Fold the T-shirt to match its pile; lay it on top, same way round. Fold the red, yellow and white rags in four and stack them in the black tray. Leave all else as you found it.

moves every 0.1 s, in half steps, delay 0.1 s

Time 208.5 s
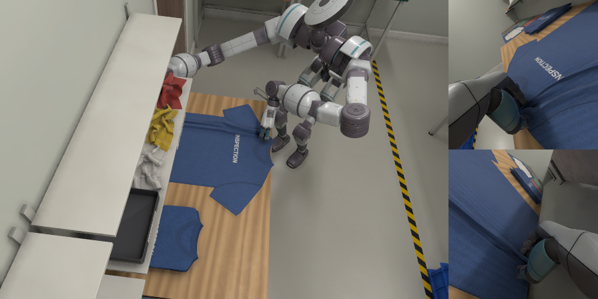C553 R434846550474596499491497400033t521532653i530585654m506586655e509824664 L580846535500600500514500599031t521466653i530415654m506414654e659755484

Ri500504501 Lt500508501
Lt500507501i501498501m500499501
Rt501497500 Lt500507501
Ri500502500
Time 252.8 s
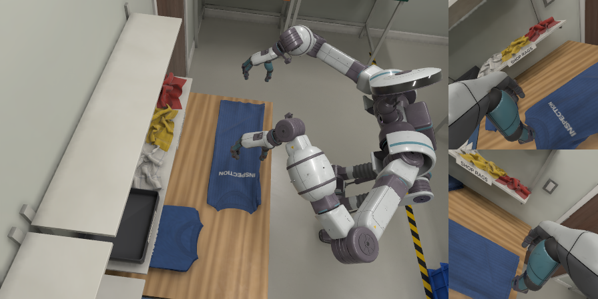C553 R564779565500600500402500517078t521509653i530607655m505607655e646779645 L549779452500600500598500480078t522491653i530393655m506393655e630763354

R512538445500520500500t500502500i500498500e484472490 L488540544500526500500t500493500i499504500m500502499
R513542443500520500500t500503500i500498500e477470483 L485542548500528500500t500499500i500502500m500502500
R513542443498520500500t500507500i500496500m500498499e476462480 L485544548502528500500t500497500i500502500m500502500
R513542443498522500500t500501500i500499500m500499499e472458477 L486542546502528500500t500501500i500501500
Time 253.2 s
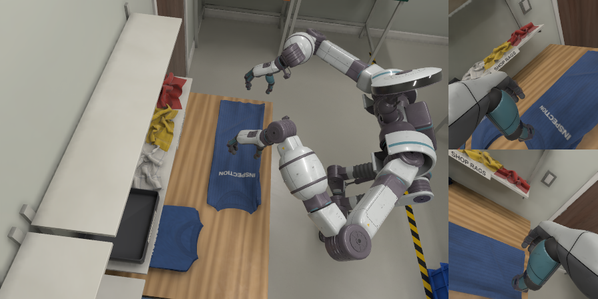C553 R566787555500600500405500531074t521511653i530605655m505606655e643774642 L546786461500600499593499463072t522487653i530395655m506395654e627766356

R513542443500522500500t500504500i500497500m500497500e469452473 L488544546502528500500t500499500m500501500
R513540441500520500500t500499500i500499500e467448466 L488542546502528500500t500498500i500501500
R513540441500520500500t500501500i500498500m500499500e467448466 L488542546500528500500t500494500i500504500m500502500
R513542441498520500500t500501500e464450459 L486542546500526500500t500499500i500502500m500502500
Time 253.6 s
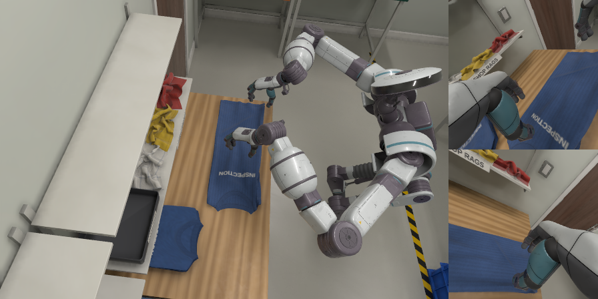C553 R570797541500600500412500548068t521514653i530602655m506603654e635762634 L543797472500600500581499442068t522485653i530397655m506396654e621771362

R511542443498520500500i500498500m500498500e462448450 L485542548502528500500t500497500i500503500
R513540443500520500500t500502500m500499500e461442444 L486542546502528502500t500501500
R513538443500520500500t500506500i500496500m500497500 L488540546502526500500t500499500
R511536449500518500500t500501500i500499500e466452443 L489538541500524500500t500495500i500503500m500502500e486514517
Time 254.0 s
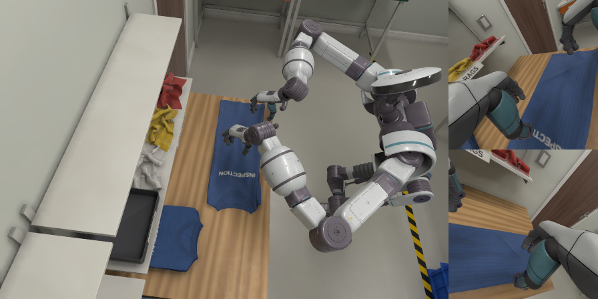C553 R572805530499600500419499559065t521516653i530601655m506602654e629753626 L540805481500600500569500428064t522483653i530400655m506398654e617775367

R510536457500516498500t500503500i500497500e473442445 L490534537500522500500t499500500i500501500m500503500e480520526
R507520467500512500500t500498500i500501500e479458454 L493524529500516500500t500498500i500502500m500501500
R508516475498508500500e486484472 L496518520502510500500t500502500i500499500m500501500
R503506488i500501500e495488487 L496504509502506502500t500502500m500501500
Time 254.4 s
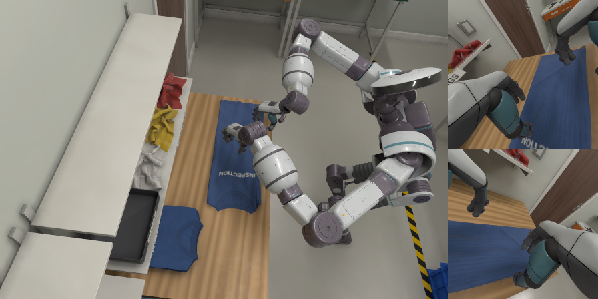C553 R574811522500600500426500568061t521518653i530599655m506600654e622744615 L538811488501600500558499419061t521481653i530401655m506400654e612779373

Li500499500
L502500500
hold
hold
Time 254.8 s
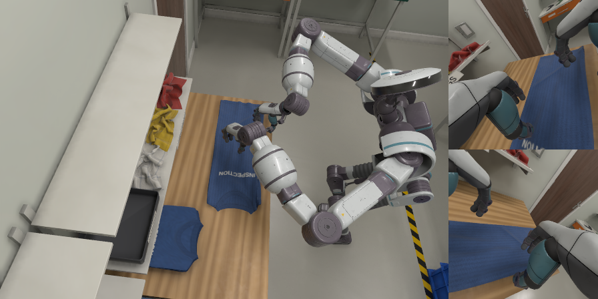C553 R575812521500600500427500568062t521517653i530599655m506600654e622743613 L538812489500600500557500418062t521483653i530401655m506401654e611780373

B500501499
B500503497
L500500500 B500506495
B500509494
B500511492
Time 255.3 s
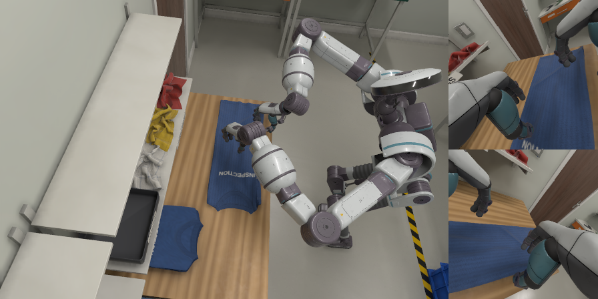C553 R575812521500600499428500569062t521517653i530599655m506600654e623743612 L537812489500600500556500417062t521483653i530401655m506401654e609780373

B499513490
B499515488
B500517486
B500519484
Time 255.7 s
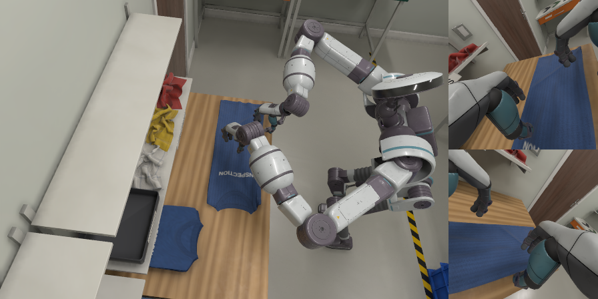C553 R575812520500600499430500572062t521517653i530599655m506600654e626743610 L537812490500600500553500415062t521483653i530401655m506401654e605780371

B500521483
B500524481
B499526480
B499527478
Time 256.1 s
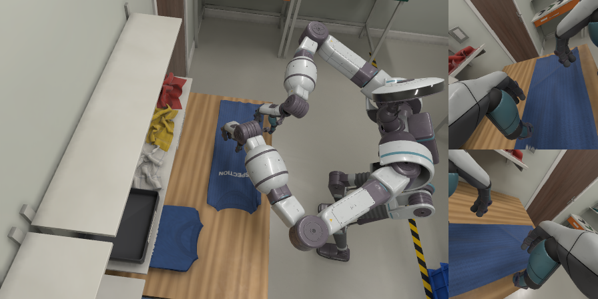C553 R575812519500600499434500576062t521517653i530599655m506600654e632743606 L535812491500600500548500412062t521483653i530401655m506401654e597780368

B500528477
B500530475
B500532474
B500534473
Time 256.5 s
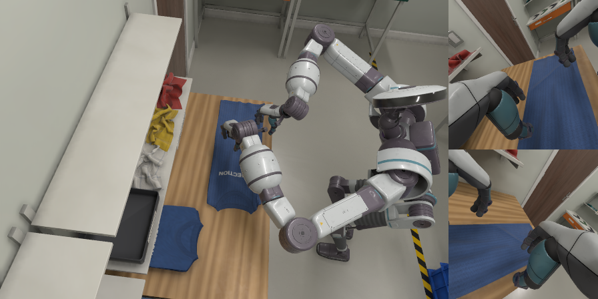C553 R576812519500600499439500580063t521517653i530599655m506600654e637743602 L534812493500600500542500409062t521483653i530401655m506401654e589780367

B500535473
B499536472
B499537471
B500538469
